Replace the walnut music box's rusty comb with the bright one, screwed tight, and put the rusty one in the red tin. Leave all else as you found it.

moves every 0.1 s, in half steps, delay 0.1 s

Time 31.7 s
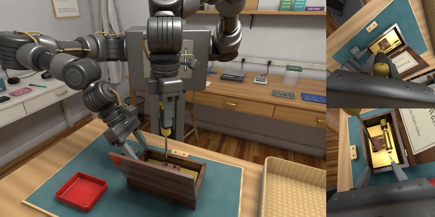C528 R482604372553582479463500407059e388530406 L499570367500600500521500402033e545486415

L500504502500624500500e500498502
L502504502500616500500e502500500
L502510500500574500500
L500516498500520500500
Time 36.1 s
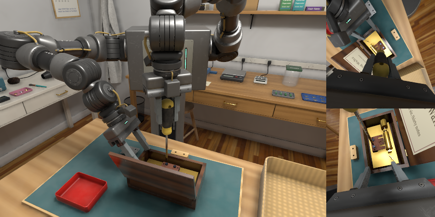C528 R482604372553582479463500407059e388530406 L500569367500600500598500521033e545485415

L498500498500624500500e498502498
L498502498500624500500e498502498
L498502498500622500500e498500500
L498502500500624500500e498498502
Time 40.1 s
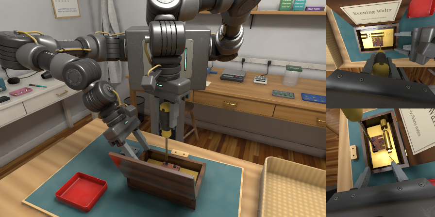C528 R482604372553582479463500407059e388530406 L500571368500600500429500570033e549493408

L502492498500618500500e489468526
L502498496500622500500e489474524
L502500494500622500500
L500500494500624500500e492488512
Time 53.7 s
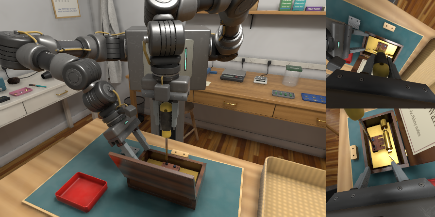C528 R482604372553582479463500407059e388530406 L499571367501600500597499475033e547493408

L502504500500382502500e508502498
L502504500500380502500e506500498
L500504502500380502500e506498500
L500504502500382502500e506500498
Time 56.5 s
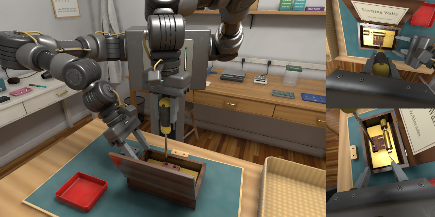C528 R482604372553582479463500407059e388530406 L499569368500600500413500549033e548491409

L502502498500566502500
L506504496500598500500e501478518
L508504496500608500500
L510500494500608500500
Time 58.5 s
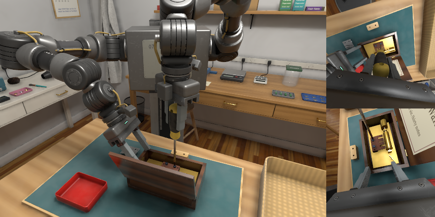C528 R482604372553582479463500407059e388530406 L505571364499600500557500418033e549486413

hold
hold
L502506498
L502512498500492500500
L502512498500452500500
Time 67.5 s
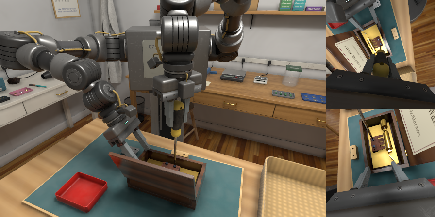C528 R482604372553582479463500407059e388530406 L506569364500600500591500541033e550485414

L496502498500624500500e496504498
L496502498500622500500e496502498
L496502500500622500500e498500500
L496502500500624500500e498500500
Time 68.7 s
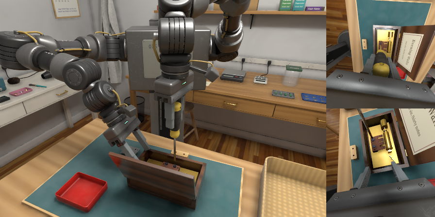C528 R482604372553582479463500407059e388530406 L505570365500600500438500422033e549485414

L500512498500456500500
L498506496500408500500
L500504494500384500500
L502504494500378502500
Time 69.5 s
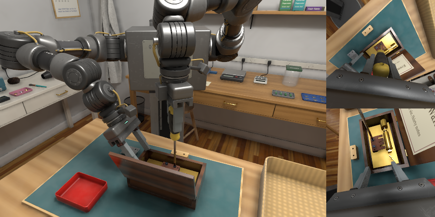C528 R482604372553582479463500407059e388531406 L505572365501600500529500404033e551493407

L504504498498378500500e506502496
L504504498500376500500e504502498
L504504498500376500500e504500500
L504504498500378500500e504500500
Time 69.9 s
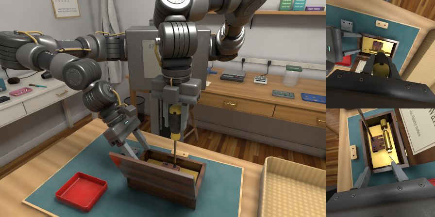C528 R482604372553582479463500407059e388530406 L505572364500600500596500472033e552494407

L504504500500376500500e506502498
L502504500500376500500e508502500
L502504502500378500500e506500500
L502504502500378500500e506498500
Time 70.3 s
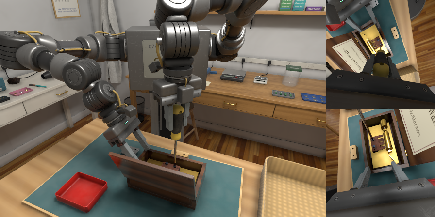C528 R482604372553582479463500407059e388530406 L506572365500600500583500556033e553494407

L500504502500376500500e506498502
L500504502500376500500e504502500
L498504502500376500500e504502500
L498504502500378502500e502500498
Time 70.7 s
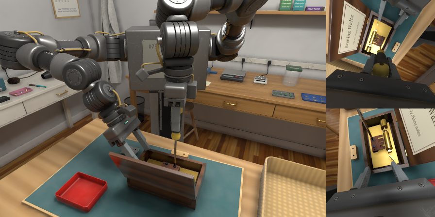C528 R482604372553582479463500407059e388531406 L506572365500600500509500600033e554493407

L498504500500378502500e502500500
L498504500500386502500e500502498
L498504500500426500500
L498504498500470500500
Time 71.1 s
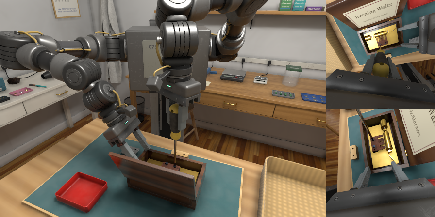C528 R482604372553582479463500407059e388531406 L506572366500600500438500578033e554493407

L500504498
hold
hold
L502490498500538500500
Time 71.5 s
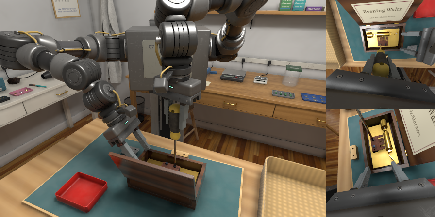C528 R482604372553582479463500407059e388531406 L506572366500600500422500563033e553493407

L502478498500580500500
L502480496500606500500e491466526
L502492496500616500500e489470524
L504500494500622500500e489474520
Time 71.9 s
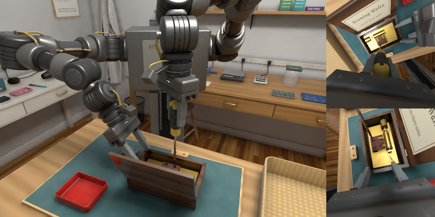C528 R482604372553582479463500407059e388531406 L506569366500600500460500591033e552489410

L502500494500622500500
L502500496500622500500e490486512
L500500496500624500500e494496504
L500502494500624500500e496502498
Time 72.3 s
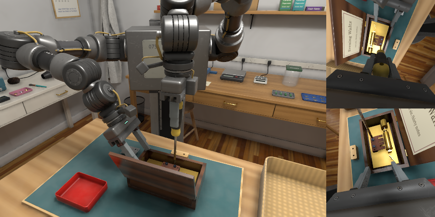C528 R482604372553582479463500407059e388530406 L506569365500600500545500589033e550485414

L498502494500622500500e496504498
L496502496500624500500e496504496
L496502498500622500500e496502498
L496502498500622500500e496500500
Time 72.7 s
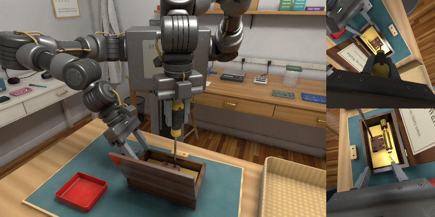C528 R482604372553582479463500407059e388530406 L506569364500600500598500520033e550485414

L496502498500624500500e494500500
L496500498500624500500e496500500
L498502500500624500500e498502500
L498502502500624500500e500502500
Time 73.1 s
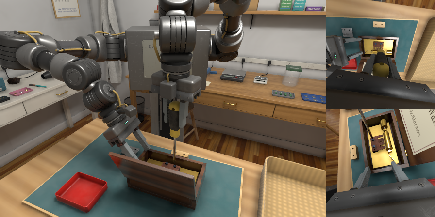C528 R482604372553582479463500407059e388530406 L505569364500600500577500436033e549485414

L498502502500622500500e500500500
L498502502500624500500e500498500
L500502502500624500500e500498500
L500502502500624500500e502500500
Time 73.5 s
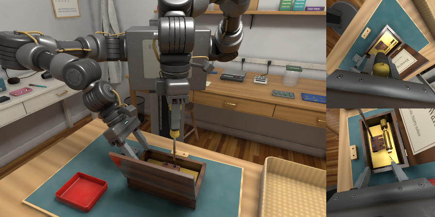C528 R482604372553582479463500407059e388530406 L504570365500600500498500400033e549485414

L502504502500616500500
L502510502500572498500
L500516500500520498500
L498514498500456500500
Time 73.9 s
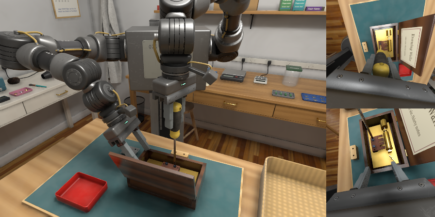C528 R482604372553582479463500407059e388531406 L505571365500600500430500429033e549484415

L500506494500408502500
L500504494500384502500
L502504494500376502500
L502504494500378502500
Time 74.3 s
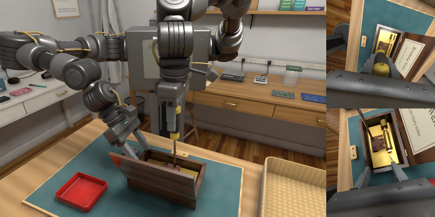C528 R482604372553582479463500407059e388531406 L504572365501600500475500403033e549488412

L502504494500376502500
L502504496500378502500
L504504496500378502500e510516486
L504504496500378502500e508504496
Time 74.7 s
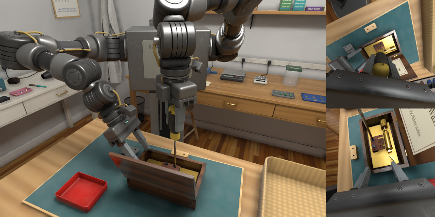C528 R482604372553582479463500407059e388531406 L505572364500600500550500413033e551493407

L504504498500376500500e506502498
L504504500500376500500e506502498
L504504500500378500500e506502498
L504504500500378500500e504500498
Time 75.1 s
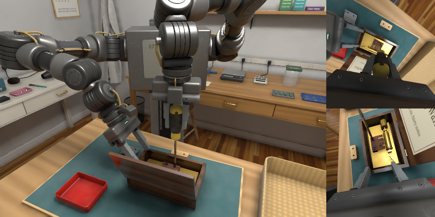C528 R482604372553582479463500407059e388531406 L506572364500600500600500494033e552494407

L502504500500378500500e504498500
L502504502500378500500e506500498
L502504502500378500500e506502498
L500504502500378500500e504500500
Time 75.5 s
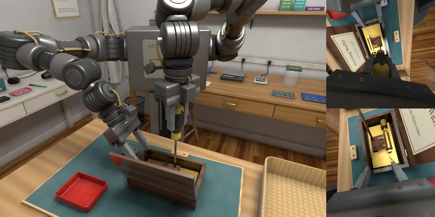C528 R482604372553582479463500407059e388530406 L506572365500600500569500573033e553493407

L500504502500376500500e504500502
L498504502500376500500e502498502
L498504502500376500500e504502500
L498504500500378500500e502504498
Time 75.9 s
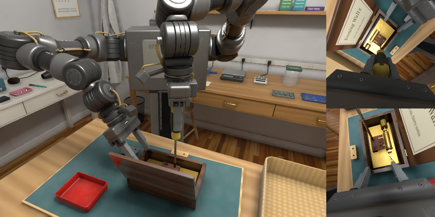C528 R482604372553582479463500407059e388531406 L506572366500600500487500599033e554493407

L498504500500386502500e502502498
L498504500500426502500
L500504500500470500500
L500504498
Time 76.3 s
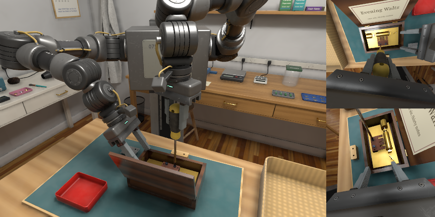C528 R482604372553582479463500407059e388531406 L506572366500600500426500568033e554493407

L500504498500498500500
hold
hold
L502490498500538500500
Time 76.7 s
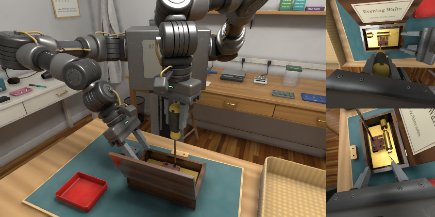C528 R482604372553582479463500407059e388531406 L506572366500600500422500563033e553493407

L502478496500578500500
L504478496500604500500e491466526
L504492496500616500500e491468524
L502500496500622500500e489474522
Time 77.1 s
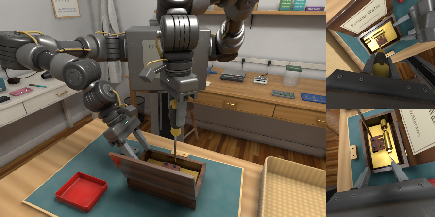C528 R482604372553582479463500407059e388531406 L506569366500600500460500591033e552489410

L502500496500622500500
L502500494500624500500e490488512
L500500494500624500500e494496502
L498502494500622500500e494502498
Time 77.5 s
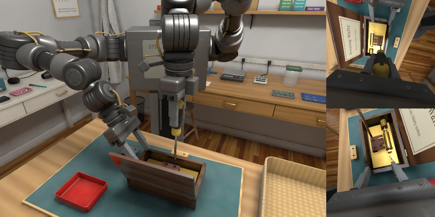C528 R482604372553582479463500407059e388531406 L507569365500600500556500583033e551485414

L498502494500622500500e496504496
L498502496500622500500e496504496
L496502498500622500500e494502498
L496502498500624500500e494502500
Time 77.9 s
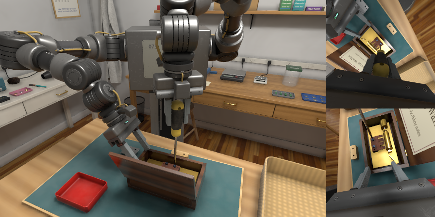C528 R482604372553582479463500407059e388530406 L506569364500600500600500509033e550485414

L496500498500624500500e494500502
L496500500500624500500e496502498
L496502500500624500500e498502498
L498504500500624500500e498500500
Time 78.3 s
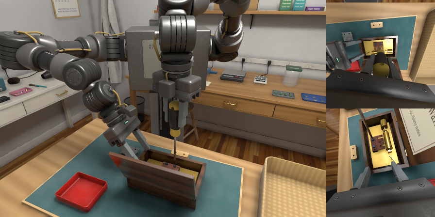C528 R482604372553582479463500407059e388531406 L505569364500600500577500436033e549485414

L498502502500624500500e498498502
L498502502500624500500e500498500
L498502502500622500500e500500498
L500502504500624500500e502498500
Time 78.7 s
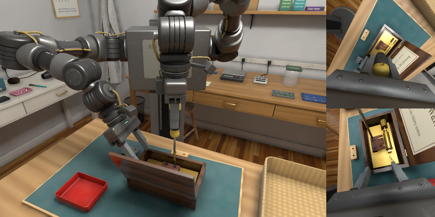C528 R482604372553582479463500407059e388530406 L504570365500600500487500401033e549485414

L502504504500616500500
L502510502500574500500
L500516500502520498500
L500514496500456500500
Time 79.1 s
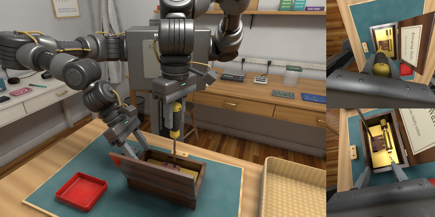C528 R482604372553582479463500407059e388530406 L505571366500600500430500429033e549484415

L500506494500406500500
L500504494500384502500
L502504494500378502500
L502504494500376502500
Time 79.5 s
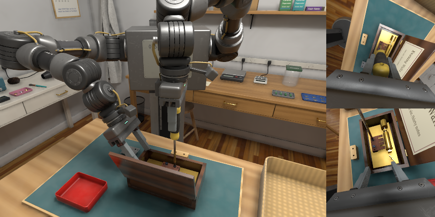C528 R482604372553582479463500407059e388530406 L504572365500600500485500401033e549488412

L502504494500376500500
L502504496500376500500
L504504496498378500500e512516488
L506504498498376502500e510504494
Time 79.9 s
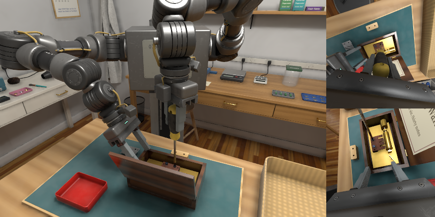C528 R482604372553582479463500407059e388530406 L505572364501600500567499426033e551493407

L506504498500378502500e508502498
L504504498500378500500e504502498
L504504500500378500500e504500498
L502504500500378500500e504498500
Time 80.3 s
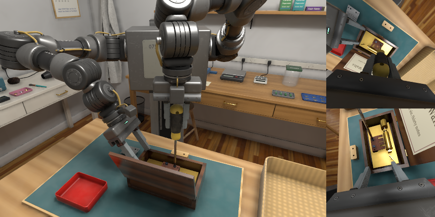C528 R482604372553582479463500407059e388531406 L506572364500600500600500505033e552494407

L504504500500378500500e504498502
L502504502500378500500e506502498
L502504502500378500500e506502498
L500504502500378500500e504500500
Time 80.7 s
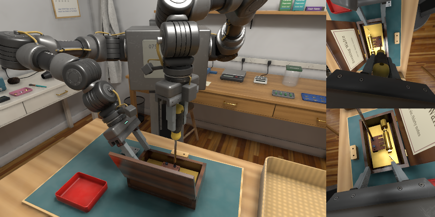C528 R482604372553582479463500407059e388530406 L506572365500600500560500580033e553493407

L500504502500376500500e504498502
L498504502500378500500e502498502
L498504502500376502500e504502498
L498504502500378502500e504502498
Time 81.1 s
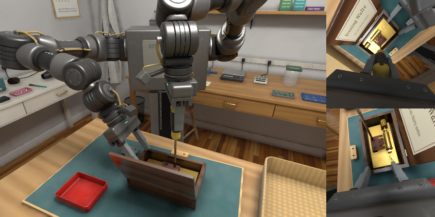C528 R482604372553582479463500407059e388530406 L506572366500600500476500597033e553493407

L498504500500386502500e502502498
L498504500500428500500
L498504498500470500500
hold
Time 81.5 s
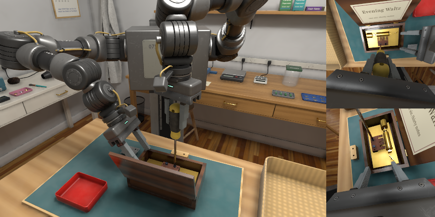C528 R482604372553582479463500407059e388531406 L506572366500600500424500565033e554493407

hold
hold
L502490498500538500500
L504478498500580500500
L504478496500606500500e493466526
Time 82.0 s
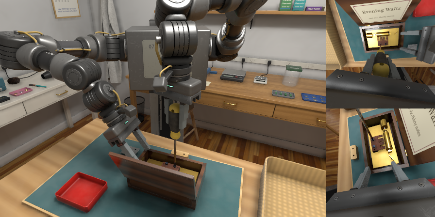C528 R482604372553582479463500407059e388530406 L506571366500600500429500570033e553492407

L502490496500616500500e489470524
L502498494500622500500e489474522
L502502494500624500500
L502502494500624500500
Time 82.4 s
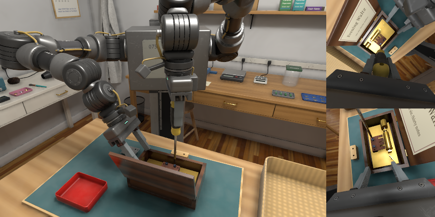C528 R482604372553582479463500407059e388531406 L506568365500600500502500600033e551486412

L500500494500622500500e492496504
L498500494500624500500e496504496
L496502494500622500500e496506494
L496502496500622500500e494504498
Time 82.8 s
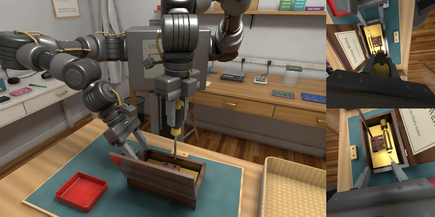C528 R482604372553582479463500407059e388530406 L506568365500600500573500569033e550485414

L496502498500624500500e494504498
L496500498500624500500e496504498
L496502498500624500500e496502498
L496502500500624500500e496500500
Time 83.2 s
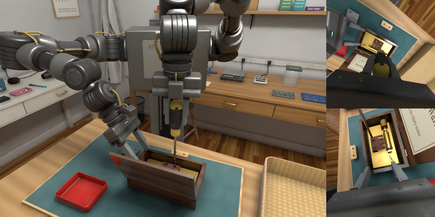C528 R482604372553582479463500407059e388531406 L505569364500600500597500476033e549485414

L496502500500624500500e496500500
L496502502500624500500e498498502
L498502502500624500500e498498502
L500502502500624500500e500498500
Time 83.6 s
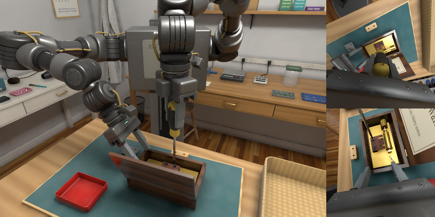C528 R482604372553582479463500407059e388530406 L504569364500600500541500409033e548485414

L500502502500624500500e500498500
L500502504500622500500e502498500
L502504504500614500500
L502510502500574500500
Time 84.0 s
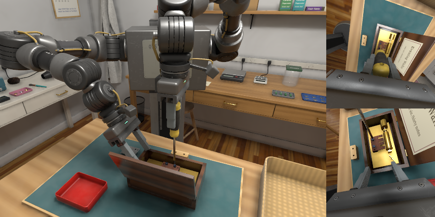C528 R482604372553582479463500407059e388530406 L504570365500600500455500411033e549485414

L500516500502520498500
L498514496500458500500
L498506494500412500500
L500504494500388502500
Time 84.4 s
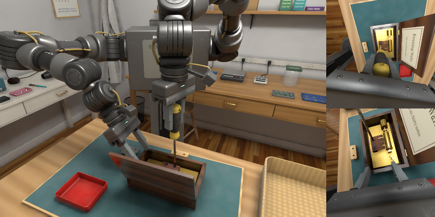C528 R482604372553582479463500407059e388530406 L504572366501600500432500426033e548485414

L502504494500382502500
L502504494500382502500
L502504494500382502500
L504504496500384502500
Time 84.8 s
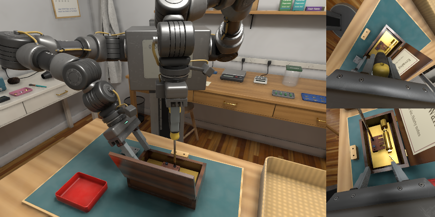C528 R482604372553582479463500407059e388530406 L504572365500600500505500400033e550490410

L504504496500382500500e508516488
L504504498500380500500
L504504498500382500500e506504496
L504504500500382500500e506496502
